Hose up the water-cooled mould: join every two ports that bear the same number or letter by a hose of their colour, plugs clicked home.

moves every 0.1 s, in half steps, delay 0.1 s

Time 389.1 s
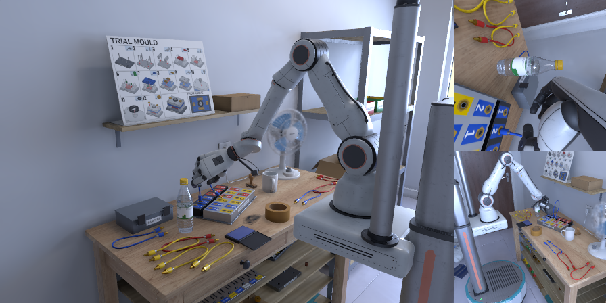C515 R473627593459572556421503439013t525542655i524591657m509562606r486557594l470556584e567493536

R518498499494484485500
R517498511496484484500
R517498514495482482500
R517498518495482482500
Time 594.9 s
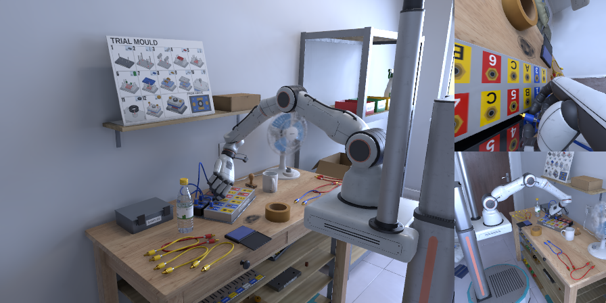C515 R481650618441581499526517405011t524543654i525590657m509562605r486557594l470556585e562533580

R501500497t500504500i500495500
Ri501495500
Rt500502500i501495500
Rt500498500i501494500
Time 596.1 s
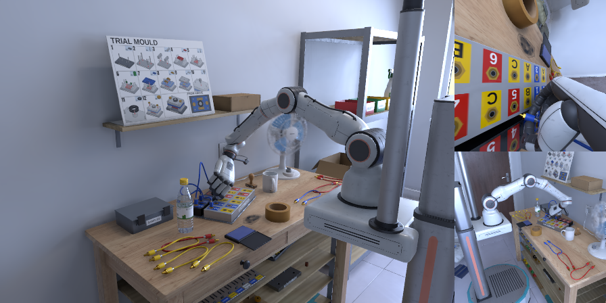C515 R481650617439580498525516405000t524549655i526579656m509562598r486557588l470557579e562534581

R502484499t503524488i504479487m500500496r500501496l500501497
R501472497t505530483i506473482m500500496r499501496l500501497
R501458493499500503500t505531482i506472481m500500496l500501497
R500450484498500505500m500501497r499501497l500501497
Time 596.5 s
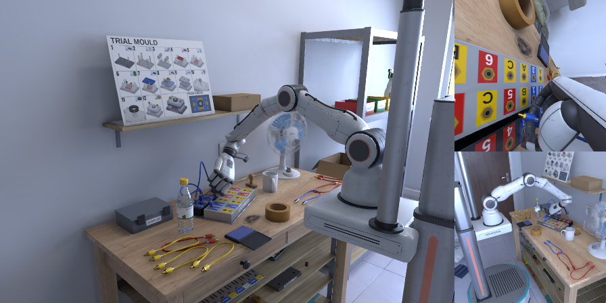C515 R481646617439579498525516405000t523551654i526578656m509562593r486558583l470558575e563532581

R500450463491500509500m500501497r500502498l500501498
R499460441483498514500m500502498r500502498
R497480433477498513500
R497498436476500511500
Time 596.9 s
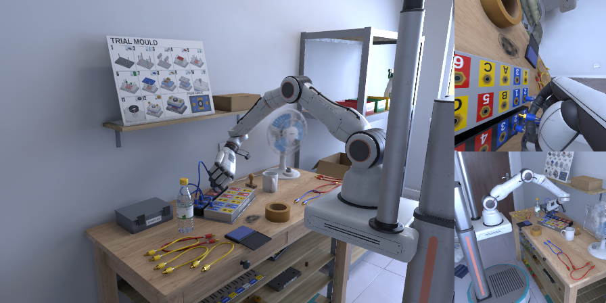C515 R480637607433574492524511404000t523551653i527578656m509563590r486560580l469559573e565524577

R498518455481500506500m500500499r499502499
R500530475488498502500
R501530490
R503526496496500500500
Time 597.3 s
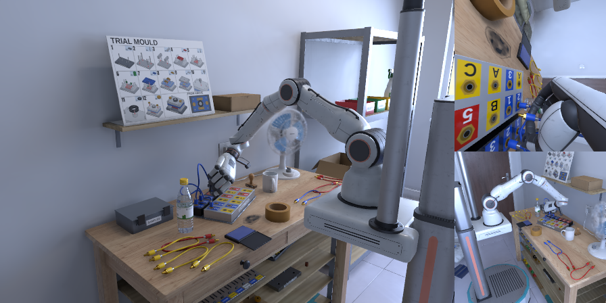C515 R479641599431570483524500403000t523551653i527578656m509564589r485561579l469559572e564526578

R502514499498500501500
hold
hold
hold
hold
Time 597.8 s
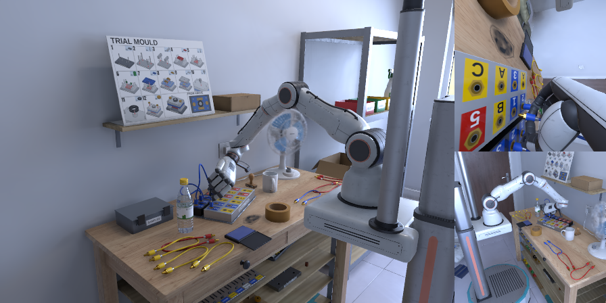C515 R479644599431570482524499403000t523551653i527578656m509564589r485561579l469559572e563529579

R502502499496502500500
R501506497492504498500
R501508497492504498500
R501506497493502499500
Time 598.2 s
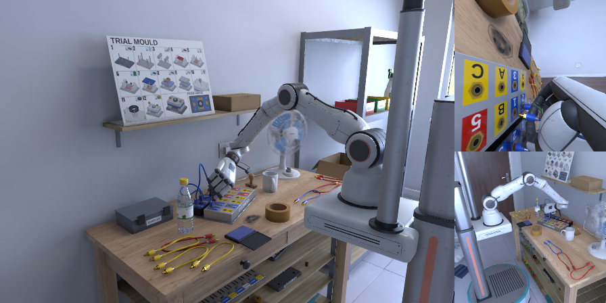C515 R479645598431570481522496403000t523551653i527578656m509564589r485561579l469559572e563531580

R501508497
R502510499
R504512500500500500500
R507512501
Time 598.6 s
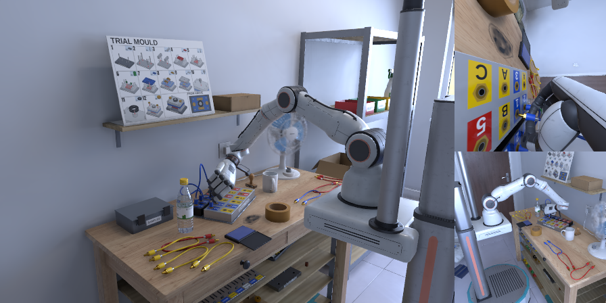C515 R479646598431570479522493403000t523551653i527578656m509564589r485561579l469559572e562534581

R507508501
R508504502
R511506503
R515506506
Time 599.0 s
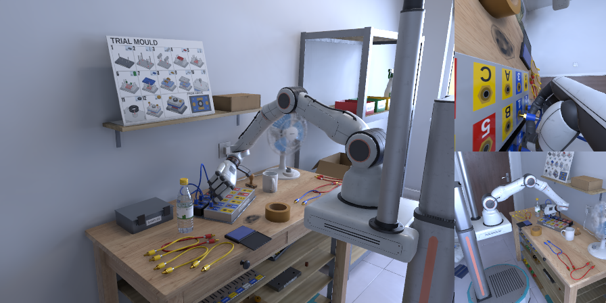C515 R480647598431570479522493403000t522552653i526579656m509564589r485561579l469559572e562535582

R517508506
R517508506
hold
R512506505i507470480
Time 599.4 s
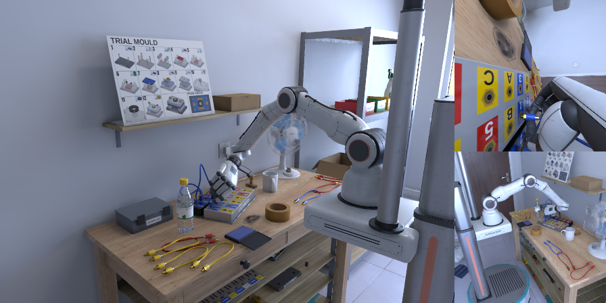C515 R481648599431570480521493403000t521554652i526579656m509564588r485561579l469559572e563535582

hold
hold
hold
R509504504496500497500t508527486i507471480
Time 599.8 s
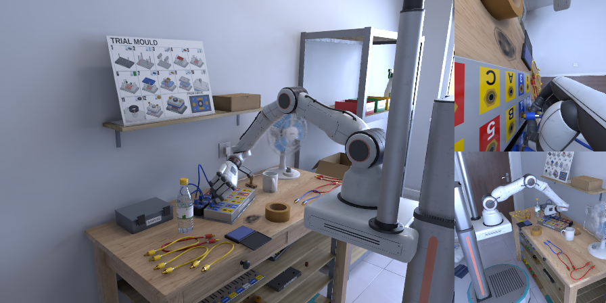C515 R481648599431569480521493403000t521556651i526577656m509564588r485561579l469559572e563535582

R510506506494500497500
R511510508495500498500
R513516507t509526485i507471479
R516520507
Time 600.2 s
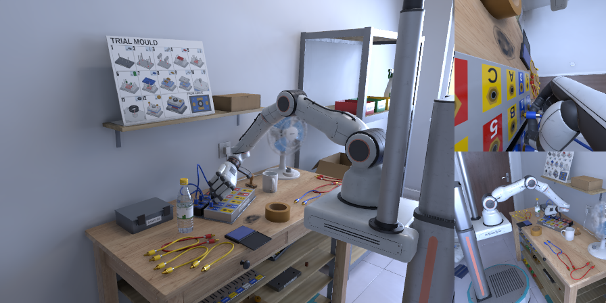C515 R481649599432569477521489403000t520559651i526576657m509564588r485561579l469559572e563538583

R517524506
R522526506t509525485i507471479
R522526506
R522528506
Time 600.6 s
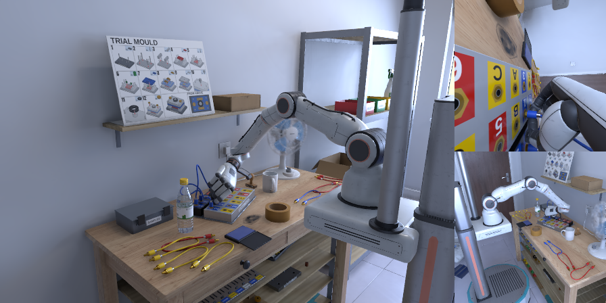C515 R480650600431569478521489403000t520561652i526575657m509564587r485561579l469559572e562539584

hold
hold
R522534506t509525484i507469478
R523538508502498499500
hold
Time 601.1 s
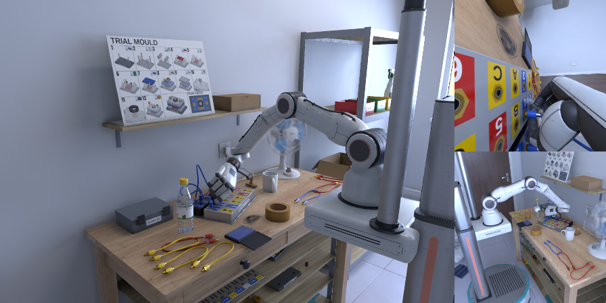C515 R480650600431569478520490403000t520562652i526576657m509564587r485561579l469559572e562540584

R523540505
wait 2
R513520502t509521485i507471480m500500503r500500501l500500501
R504504498t506506494i503486490m500498507r500499502l501499502
R502500499t505489502i500506498m500497514r500498507l501498506
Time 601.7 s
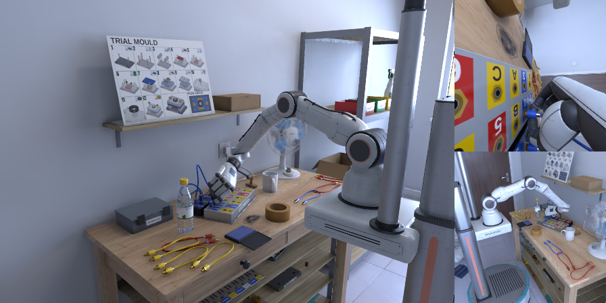C515 R480650600432570479520490403000t520562653i526576657m509564587r485561580l468559573e562539583

Rt503483503i498513499m500499512r500497508l501497506
Rt504482503i499514499m499500511r500498507
R505500497t501490501i499508499m499501508r500499505l500500502
R503498494504500500500t501498499m499501513r500499507l501500502
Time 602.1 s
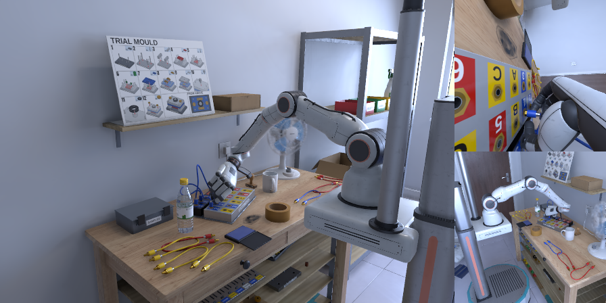C515 R481650601432570478521490403007t524547655i525589657m509561597r486558588l469556579e563539584

R506492494507500501500t500501499i500499500m500502513r500500508l501500502
R508484493510500501500i500497500m500502511r500500508l501500502
R507482492510500501500m500504509l500500502
R505480493510500501500m499504507l500500502
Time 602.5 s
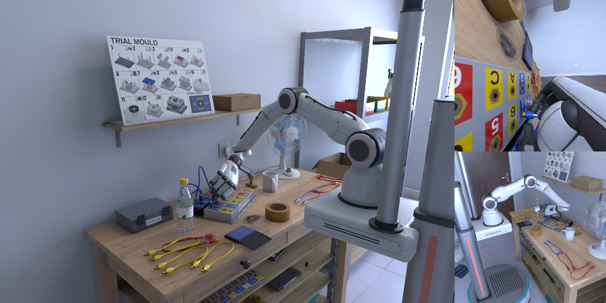C515 R482648601431570481521494402010t525544654i525591656m509560607r486557597l469556582e564534582

R506484494510500501500m499503505
R505490497i500499500r500500499l501499501
Rr500500497l501499501
Rm500500499
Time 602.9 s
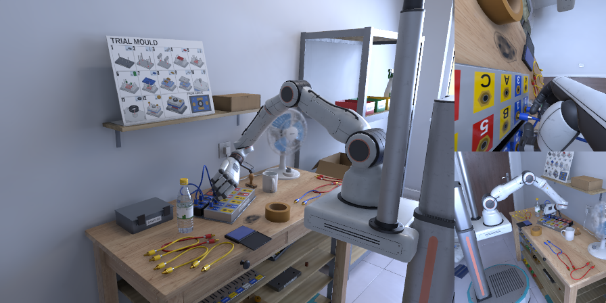C515 R483645600430570484521500402010t525545654i525590656m508563613r486557599l469556584e565528580

Rr500500497
Rm500500498r500500497
Rm500501498
Rm500501498
